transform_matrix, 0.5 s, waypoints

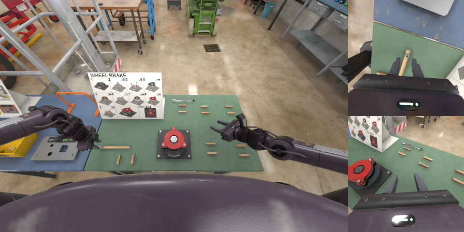R 433 -226 137, 64 50 -59, 61 -79 0, 46. L 348 420 65, 0 0 -100, 98 20 0, 31. Base. Head 0 57. Camera 124 0 707, 54 0 -84, 0 -100 0
right matrix: 0.466 0.613 0.638 0.433 0.360 -0.790 0.496 -0.226 0.808 -0.002 -0.589 0.137; gripper: 0.046
left matrix: -0.197 0.980 -0.001 0.348 0.980 0.197 0.001 0.420 0.001 -0.001 -1.000 0.065; gripper: 0.031
base: 0.000 0.000 0.000
head: -0.001 0.999

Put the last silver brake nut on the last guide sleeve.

left matrix: -0.425 0.905 -0.003 0.352 0.905 0.425 -0.001 0.419 0.000 -0.003 -1.000 0.047
